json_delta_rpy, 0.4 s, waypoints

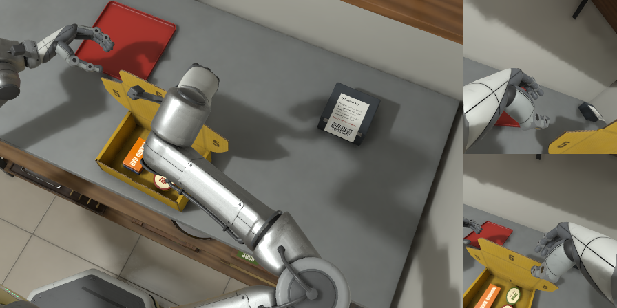R 611 -168 307, 2 31 -95, 100 -7 0, 32, tips 15 27 134, 25 74 136, 6 75 135, -11 75 131. L 685 101 180, 13 -90 -41, -99 -14 0, 50, tips 13 -18 134, 25 -84 136, 6 -84 135, -11 -84 131. Base. Camera 202 -469 1253, 33 16 -93, 42 -91 -1

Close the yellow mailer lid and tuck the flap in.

{"right": {"position": {"x": 3.4, "y": 46.8, "z": -24.9}, "thumb": {"thumb_x": -0.2, "thumb_y": -0.2, "thumb_z": 0.0}, "index": {"index_x": 0.0, "index_y": 0.1, "index_z": 0.0}, "middle": {"middle_x": 0.0, "middle_y": 0.1, "middle_z": 0.0}, "ring": {"ring_x": 0.0, "ring_y": 0.1, "ring_z": 0.0}}, "left": {"position": {"x": -6.4, "y": -40.3, "z": 0.2}, "thumb": {"thumb_x": 0.1, "thumb_y": 0.0, "thumb_z": 0.2}, "index": {"index_x": -0.3, "index_y": 0.5, "index_z": 0.0}, "middle": {"middle_x": 0.0, "middle_y": -0.3, "middle_z": 0.0}}, "base": {"forward": -0.2, "left": -0.1, "turn_left": 0.0}}
